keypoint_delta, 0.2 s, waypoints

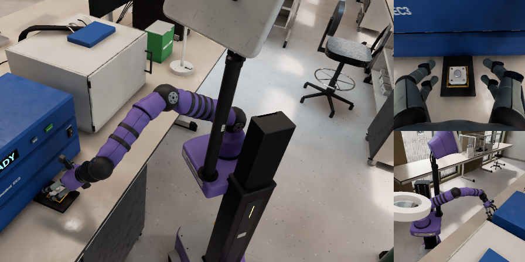R -370 944 738, -68 69 25, 34 0 94, 91, tips 18 -53 147, 18 53 147, -18 53 147, -18 -54 147. Camera 1031, 9 65 76, 99 -13 0

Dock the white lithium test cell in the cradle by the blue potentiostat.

R552445509498501497502501505t500500500i500500500m500500500r500500500
